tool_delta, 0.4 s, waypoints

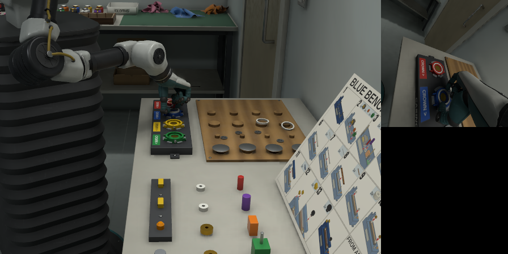R -41 527 1345, 8 100 -5, 57 0 82, 19, tips 17 23 107, 17 70 108, 6 43 69, -10 41 61, -21 40 55. Base. Camera 551, 1 39 92, 100 -2 0

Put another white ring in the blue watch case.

R498500502500501500497t500502499i500497499m500500501r500500501l500500500 B500500500
